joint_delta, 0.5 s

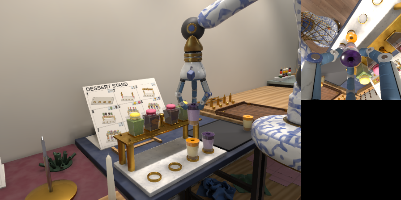R joints -96 24 -52 106 21 61 28, 309 337 221, 0 -1 -100, 99 12 0, 43, tips 0 -29 146, 25 15 146, -26 14 146. Torso joints 525. Base. Camera -156 869 399, 78 -58 -22, -60 -80 -4

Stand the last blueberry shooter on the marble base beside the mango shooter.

R548667586372606482521485t500506498i491495497m509495497
